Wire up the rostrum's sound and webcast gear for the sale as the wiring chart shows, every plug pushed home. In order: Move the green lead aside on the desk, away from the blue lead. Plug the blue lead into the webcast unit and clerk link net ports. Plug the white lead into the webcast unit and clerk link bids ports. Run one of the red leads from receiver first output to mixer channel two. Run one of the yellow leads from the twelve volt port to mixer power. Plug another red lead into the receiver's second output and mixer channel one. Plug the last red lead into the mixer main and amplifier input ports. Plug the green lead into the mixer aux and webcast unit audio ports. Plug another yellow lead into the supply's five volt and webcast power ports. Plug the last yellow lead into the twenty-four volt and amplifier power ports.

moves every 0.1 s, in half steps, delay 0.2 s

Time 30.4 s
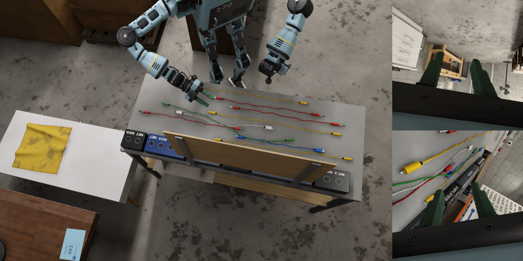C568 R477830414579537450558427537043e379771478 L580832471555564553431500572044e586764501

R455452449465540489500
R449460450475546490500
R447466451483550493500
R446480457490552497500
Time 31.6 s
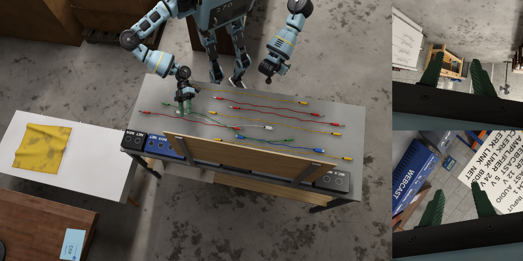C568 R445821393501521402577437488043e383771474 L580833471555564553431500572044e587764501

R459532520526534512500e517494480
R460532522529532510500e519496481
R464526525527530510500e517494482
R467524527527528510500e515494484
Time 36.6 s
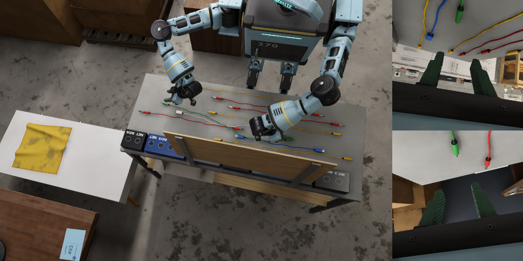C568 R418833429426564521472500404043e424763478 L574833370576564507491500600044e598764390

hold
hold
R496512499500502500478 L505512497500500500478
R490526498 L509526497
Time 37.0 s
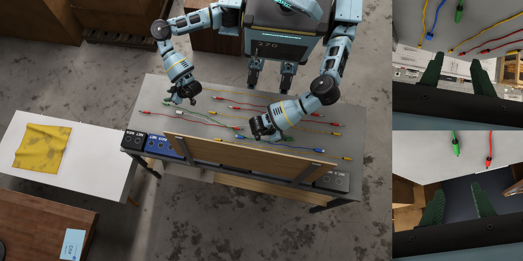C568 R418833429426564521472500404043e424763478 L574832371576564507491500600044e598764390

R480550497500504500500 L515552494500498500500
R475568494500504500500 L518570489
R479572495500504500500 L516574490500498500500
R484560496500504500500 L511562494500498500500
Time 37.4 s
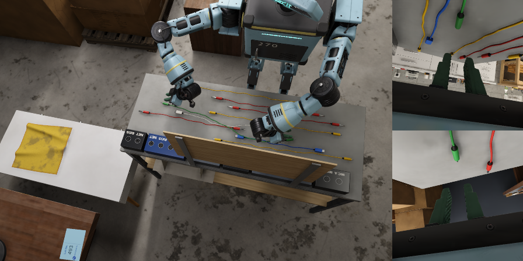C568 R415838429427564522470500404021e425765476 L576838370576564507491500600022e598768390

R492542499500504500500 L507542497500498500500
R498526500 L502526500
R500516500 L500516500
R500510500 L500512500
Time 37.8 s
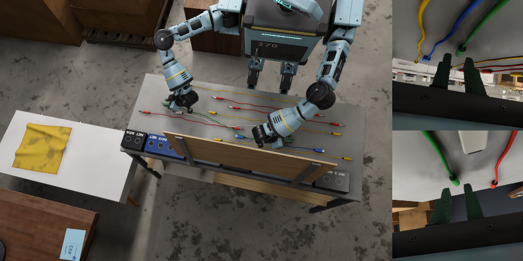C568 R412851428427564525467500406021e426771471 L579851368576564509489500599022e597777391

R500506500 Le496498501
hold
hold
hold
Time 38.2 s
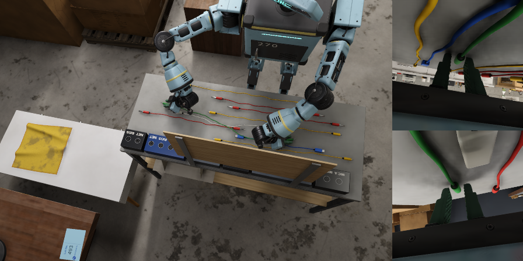C568 R412854428427564525467500406021e427772470 L579854368576564509489500599021e596779392

R500502500500502500500 L500502500
R500502500500502500478 L500502500500500500478
R500502500 L500504500
hold
hold
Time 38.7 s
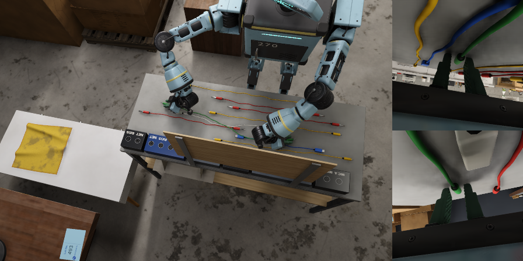C568 R412854428428564526466500406021e427772470 L579854368576564508489500599021e596779392

hold
hold
R500492500e498488502 L499492504
R500478500 L499476504
R500456500500498500500 L502448500500502500500
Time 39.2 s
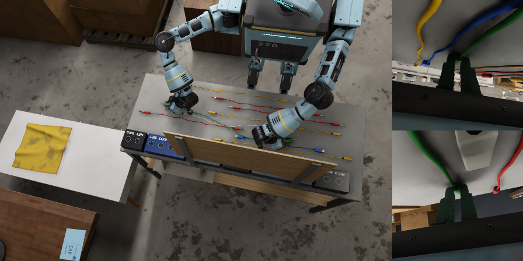C568 R412854428428564526466500406011e427772470 L579854368576564508489501599011e596779392

R500440500 L504426503500506500500
R500432502500496500500 L503416509500512500500e524428488
R499432504 L506418515500514500500e524428489
R499434504500496500500 L508424526500514500500e528432492
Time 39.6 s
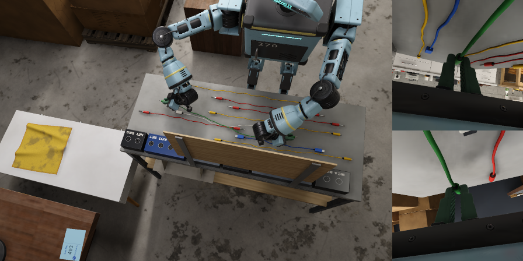C568 R412846428428564525468500405011e425768473 L579844368576564507491500600011e600771390

R501434506502496500500 L513432536502514500500e525432496
R504438515500496500500 L518448551502514500500e518430503
R505454523500496500500 L524470566500514498500e516446504
R505498523500496502500 L525498573500514498500e514474500
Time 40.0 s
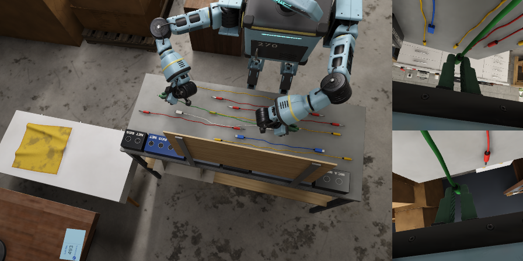C568 R412830429427564522471500404011e424763480 L581827375576565497504500600011e605756388

R503542519502496500500 L524524568502514500500e509500497
R500564510502496500500 L517548549502514500500
R500566502500496500500 L508566528500514500500
R502570500500496500500 L502582512500512500500
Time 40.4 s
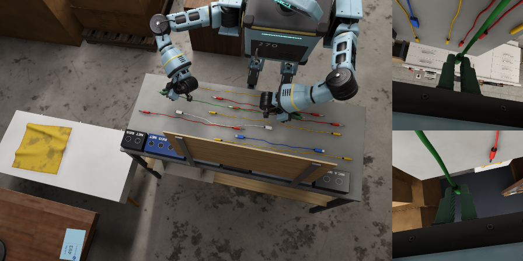C568 R413832434426564521474501404011e423763485 L587828389576564489515500599011e608749388

R502566500498496500500 L499582504500510500500
R500560500 L500572500
R500548500 L500560500
R500534498 L500540500
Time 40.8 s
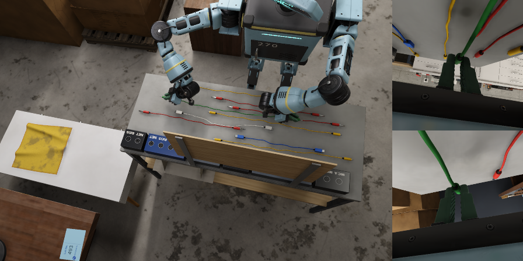C568 R413846434425564518476500403011e424767481 L587844392575564483523500597011e605759388

R500522500 L500526502
R500514500 L498518500
R502512500 L500514500
R500508500 L500508500
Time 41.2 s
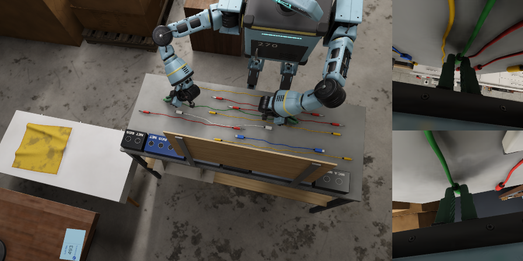C568 R413853434425564518476500403011e424770478 L587852392575564482523500597011e603766388

hold
R500500500
hold
hold
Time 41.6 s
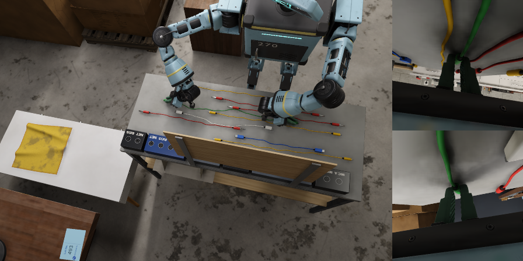C568 R413854434425564518477500403011e425771477 L587854392575564482523500597011e603768389

R496500501
R491500503
R490500502
R490500502
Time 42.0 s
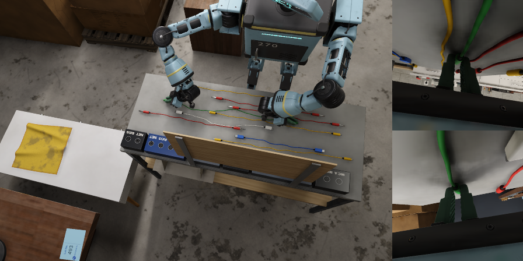C568 R413854434425564518477500403011e425771477 L587854392575564482523500597011e603768389

hold
R498500500
hold
hold
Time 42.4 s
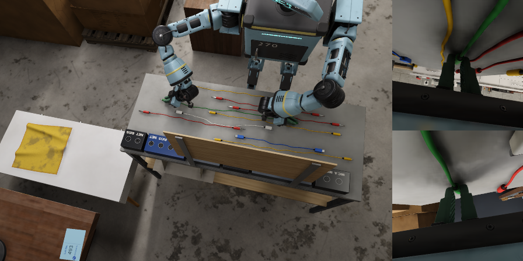C568 R411854434425564518477500403011e424771479 L587854392575564482523500597011e603768389

R500500500500500500510 L500500500500500500510
hold
hold
hold
R500498500 L500498500
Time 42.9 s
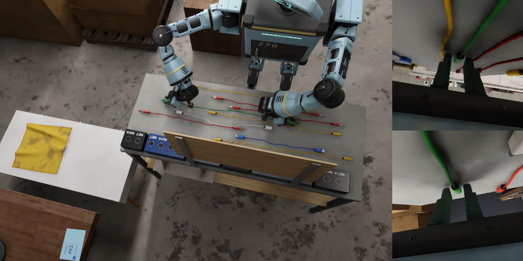C568 R411854434425564518477500403021e424771478 L587854392575564482523500597021e603768389

R502484498 L500492500
R509468495 L500484500
R531446482500500498500 L502470498500500502500
R557432468500500498523 L503458494501500504523
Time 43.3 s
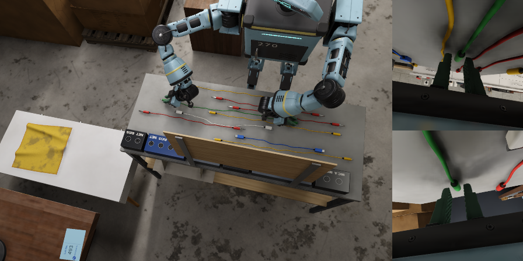C568 R411852434425564518477500403021e424770479 L587853392575564482523500597021e603767388

R579438457501500496500 L506454487501500504500
R588456453501500496500 L509456483501500504500
R593470447499500496500 L510458477501500504500
R595478446499500496500 L512462472501500504500
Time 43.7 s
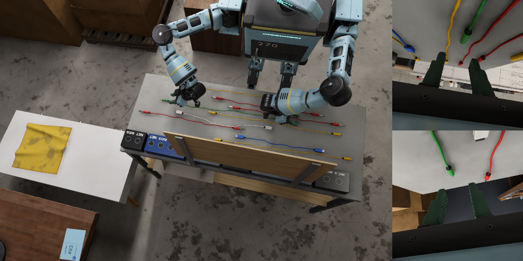C568 R424840427427566517477500403043e425767475 L588844390573566483523500597044e607761387

R597486448501500496500e544490410 L517470466501500504500
R599490448501500496500e556472401 L520476463501500504500
R600492444499500496500e563466404 L520482459501500504500
R597494446499502494500e570470412 L520488459501500504500
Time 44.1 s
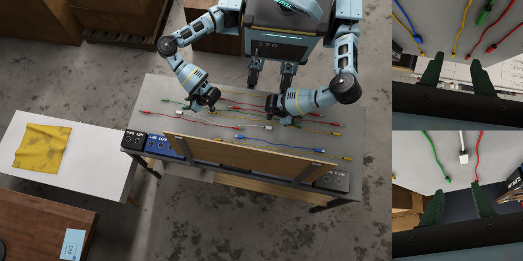C568 R445835415429568517477500403044e432767458 L591836384571569483523500597044e614754386

R597496446499502494500e575478418 L521490457499500506500
R597500446499500494500e582480424 L523496457499500506500
R600500444e583490432 L523500455501500504500
R600500444499500496500e582504442 L521502455501500504500
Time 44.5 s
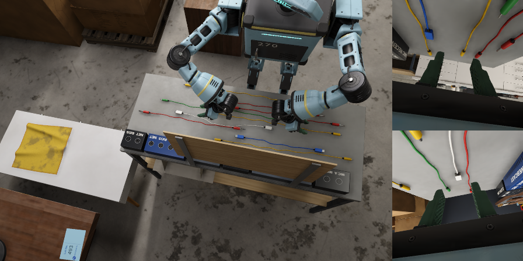C568 R466834403432571517476500403044e447760438 L595834375568572484523500597044e621751386

R599506448499500494500e587504447 L521506457501500504500
R597506446499500494500e592496451 L523506457499500504500
R598508444499500494500e595506458 L523512457499500506500
R597512446499500496500e594520466 L520518459501500506500
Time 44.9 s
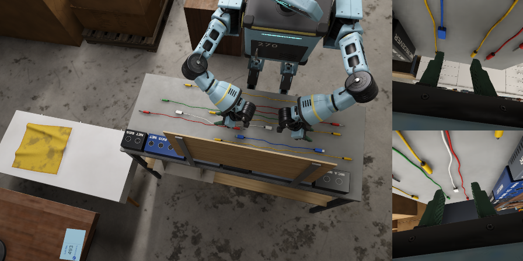C568 R487835391434574516476500403044e465760424 L600834365566574485523500597044e626751385

R597514446497498495500 L518522460e520522499
R595524448497498493500 L515532468501502504500e523538497
R582530456499500494500 L512532477501500506500e519534497
R562534465499500496500 L506530487
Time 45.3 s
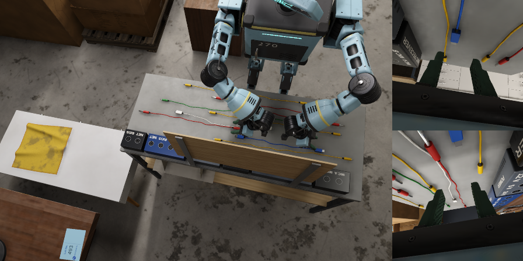C568 R506837381437576516476500403044e486763416 L604838357563576485523500597044e631754385

R538534479499498496500 L503524494499500504500
R516526490 L498512498
R502516498498500498500 L500506502500500502500
hold
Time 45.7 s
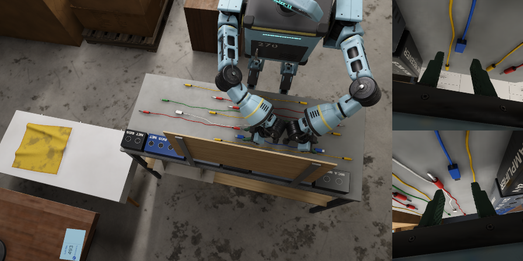C568 R520844373440578515477501403044e501771414 L606844354560578486523500597044e633759385

L500500500
hold
R498500500500500500484 L500502500500500500481
R494502501 L510506500
R490508502 L522512499
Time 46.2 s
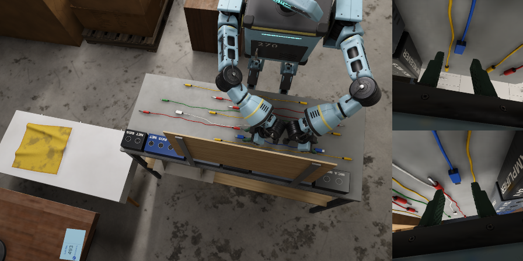C568 R520845373440579515476500403044e502772414 L606845354560579486523500597044e633760385

R485520506 L531524499502498500500e526520502
R483530507500498500500 L531534499502496500500e528536504
R485532506 L520532499500496500500
R491528503 L506524499
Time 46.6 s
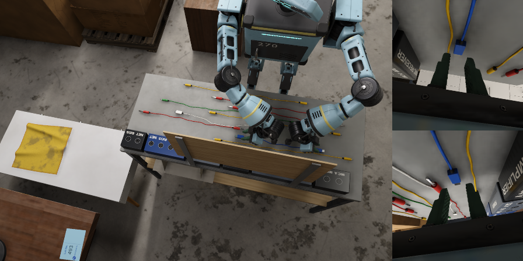C568 R518847374440579515476500403028e500773414 L610848354560579486523500597025e636762385

R495524503498500500500 L501516506
R498514502 L502508512
R500508500 L502506510
R502508500 L501512504
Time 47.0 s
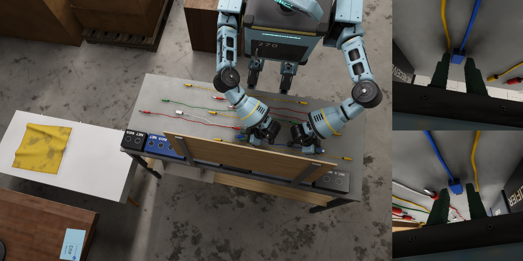C568 R516853374440579514477500403028e499776415 L612853354560579488521499598025e638767385

L500510500
R500502500
hold
hold
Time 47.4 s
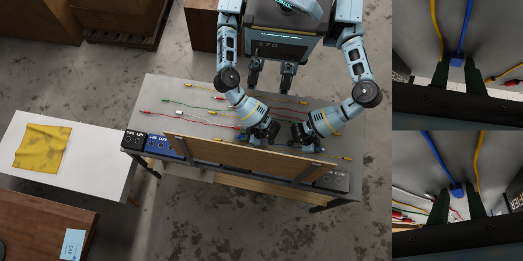C568 R516855375440579514477499403028e499777415 L613854355560579487521500598024e639768385

R500500498500498500472 L500504500500500502476
hold
R498500498500500500500
L500504502502500500500
R500500500
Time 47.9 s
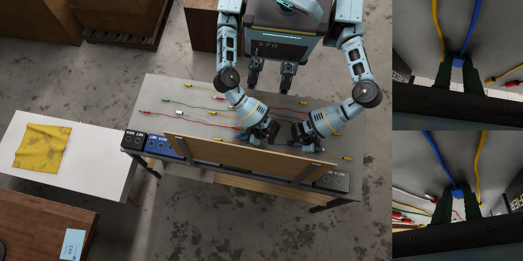C568 R516855375440579513478499402019e499777415 L612854355560579487521501598018e639767385

hold
hold
R502492500497502491500 L493490503502498510500
R504482501493504481500 L483474507503496521500
R504464501490506472500 L457448514501496531500
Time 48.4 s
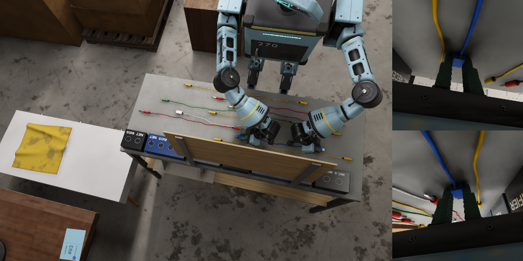C568 R516855374440579513478499403017e499777415 L612854355560579487521501598017e639768385

R505452507487506468500e422452508 L432434524503496535500
R498446510487506466500e410450517 L413434529502494537500
R490446515487506464500e403458528 L406444534502494537500e504474503
R483450520487506464500 L402454536502494537500e498482502
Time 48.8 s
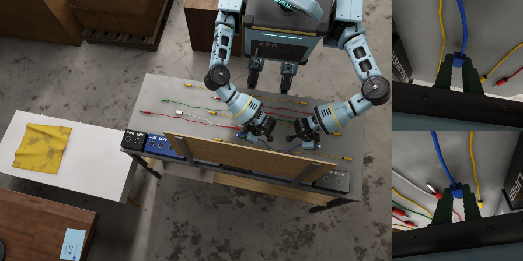C568 R517848375456589508474496403017e486770416 L604845358543589490518503598017e645762386

R476452523485506465500 L399458537502494539500e494490499
R472462526487506466500 L399468539502494537500e492500497
R467462527487506464500 L397468539502494537500e488504496
R465464529487508464500 L395470539502494539500e484504498
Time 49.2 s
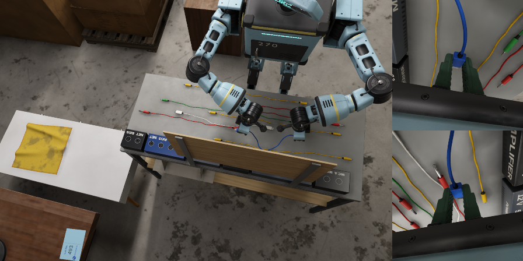C568 R513837379480598499469493405017e465762424 L583835366518598493513505599017e645758387

R463470531487508466500 L397474541502494539500e482508497
R461474530487506466500 L395476541502496539500e479514495
R461476530487506464500 L395478541502496539500e475518494
R459478532487506464500 L395478541502494539500e470520495
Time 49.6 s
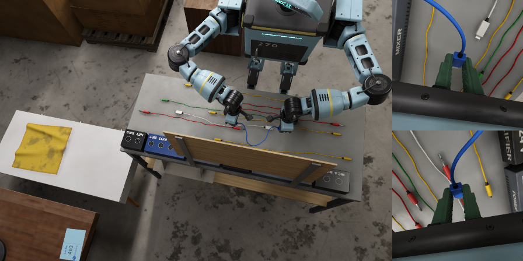C568 R507830384503600490463492407017e445761440 L564829374494600494507506600017e642758386

R459476530485506465500 L395476539502494539500e468520497
R459480532487506466500 L395482541502494539500e462526496
R459482532487506466500 L395484541502494539500e458530498
R457482530487506464500 L395482541502494537500
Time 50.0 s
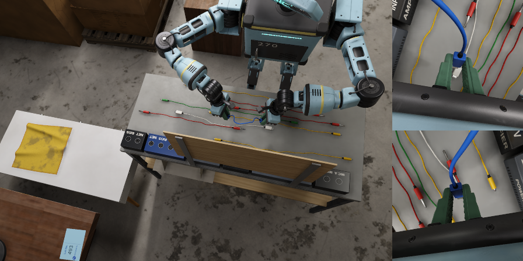C568 R497824392530593478456493410017e430764462 L538824384463593495501506600017e635762385

R457482530485506463500 L395482539502494539500
R464488527487506466500 L406486534502494539500
R470488524487504466500 L423490529500496538500
R479490515488504470500 L449492518501496533500
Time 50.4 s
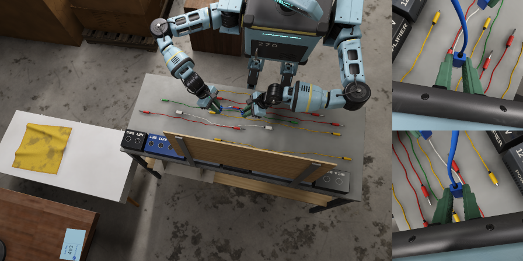C568 R488821399552579467451496413017e423767484 L515820393440580495496503600017e625769385

R487496508489504476500 L470496510500496526500
R495498503494502487500 L485498504500498514500
hold
hold
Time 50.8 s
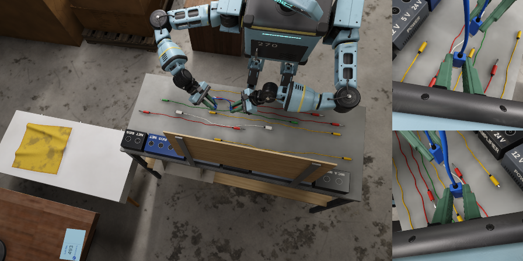C568 R483819402566563459447499415017e422768496 L503818398423563494492501600017e622780387

hold
hold
hold
B500498500
B501495500
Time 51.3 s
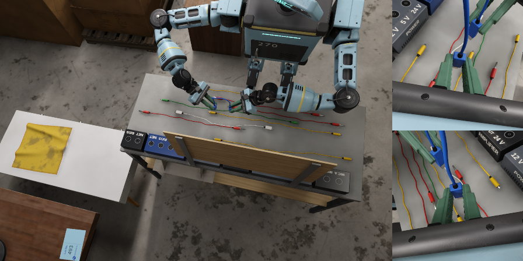C568 R483819402567561458447500415017e422768497 L502818398421562494492500600017e622782387

B502491500
B502488500
B503484500
B504481500
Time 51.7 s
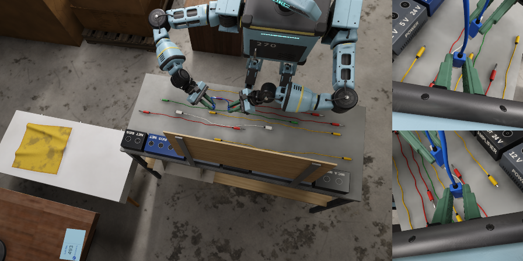C568 R481819403567562458447499415017e420768497 L501818398421562494492500600017e620782387

B505478500
B505476500
B506473500
B506470500
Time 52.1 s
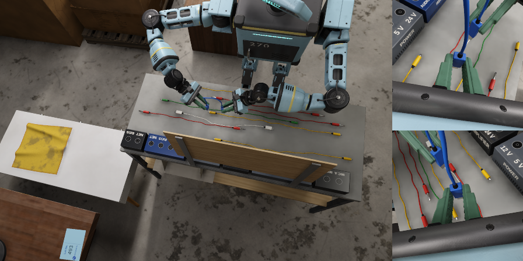C568 R472819403567562458447499415017e412768498 L491818398422562494492500600017e612782387

B507468500
B507466500
B508464500
B508463500
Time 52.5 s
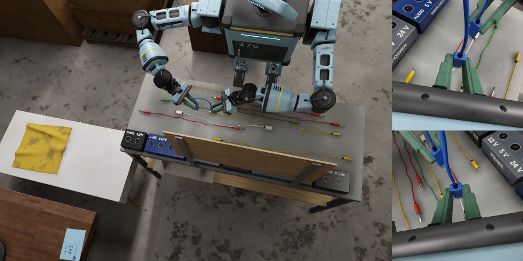C568 R458819403567561458447499415017e399768498 L478818399422562494492500600017e599782388

B508462500
B508461500
B508460500
L500500500 B509460500
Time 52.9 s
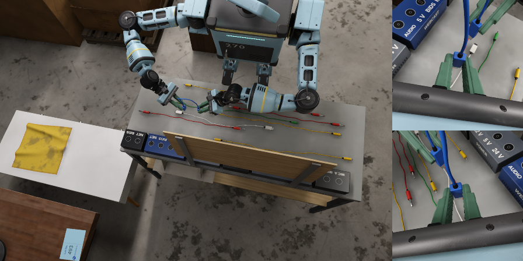C568 R442819404567562458447500415017e383768498 L461818399422562494492500600017e583782388

B509461501
B508462501
B508462500
B508463500
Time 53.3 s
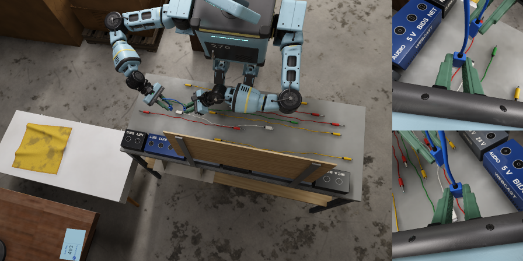C568 R424819404567561458447500415017e366768499 L444818399422562494492500600017e566782388

B507465500
B507467500
B507468500
B506470500
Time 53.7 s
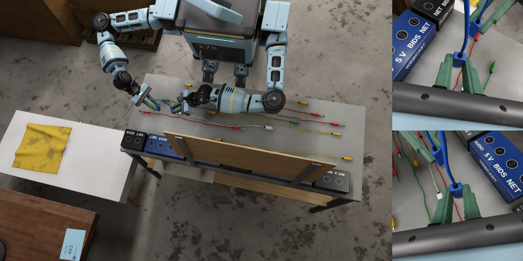C568 R410819404567561458447500415017e349768499 L430818400422562494492500600017e549782389

B505473500
B505476500
B505480500
B504483500
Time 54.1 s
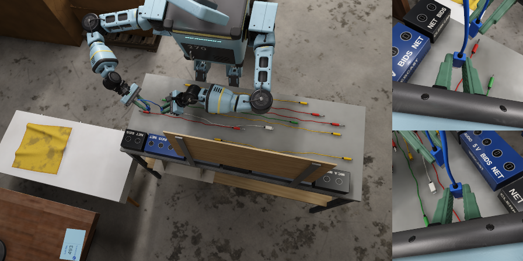C568 R396819405567561458447500415017e336768499 L415818400422562494492500600017e536782389

B503486500
B502489500
B502492500
B501496500
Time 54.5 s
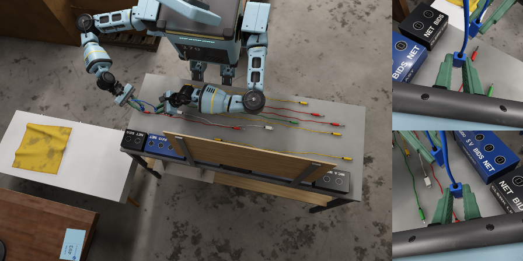C568 R389819405567561458447500415017e328768499 L408818400422562494492500600017e528782389

hold
hold
hold
hold
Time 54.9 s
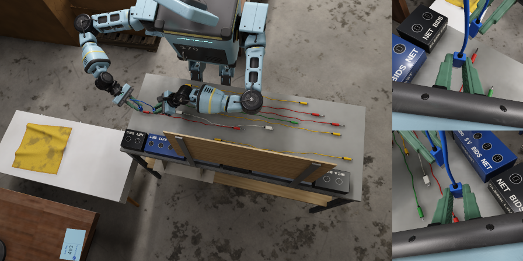C568 R387819405567561458447500415017e326768499 L407818400422562494492500600017e526782389

hold
hold
R500500498 L500500498
R498500490500494500500 L498500490500506500500
R494500475500488500500 L494500475500512500500
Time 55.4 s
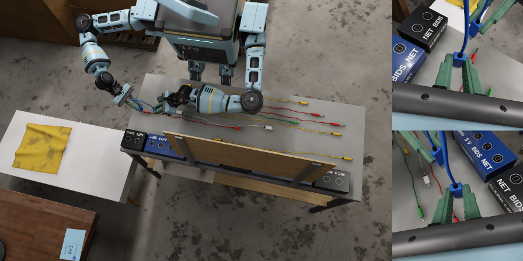C568 R387819405567561458447500415017e326768499 L407818400422562494492500600017e526782389

R486502449500484500500 L487504450500516500500
R481504428500482500500 L483506429500518500500
R480510422500482498500 L480508420500518502500
R481516424500482498500 L482512420500518502500
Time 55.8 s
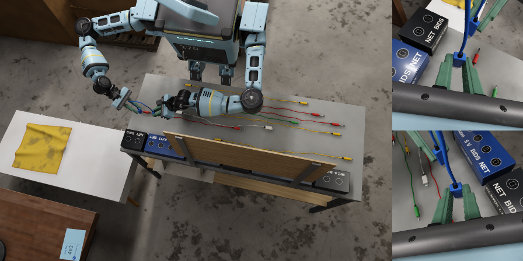C568 R386819401569561462452500412017e327770492 L406818397421562498498500600017e526778389

R481524426500482500500e530520409 L483526427500518502500
R481532428498482500500e537520406 L483534427500518502500
R485538437498484500500 L485540437500516502500
R487542452500486500500 L487542452500514500500
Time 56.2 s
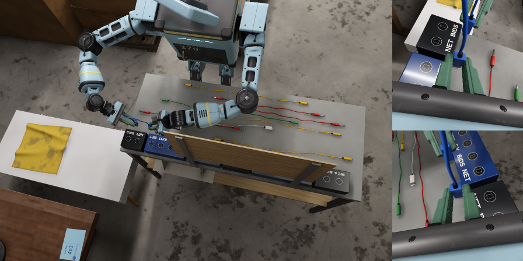C568 R381822383575561474467501406017e331775473 L401822378422561510513500599017e520781390

R491532468 L493532469498508500500
R495520483500498502500 L496522483
R499510494 L499512494
L500504498500500500500
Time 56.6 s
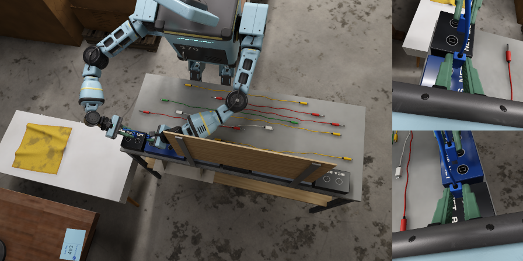C568 R379830372578560482476501403017e339780458 L398829368423560519523499597017e509789395

hold
L500500500
hold
R499506494 L499510496
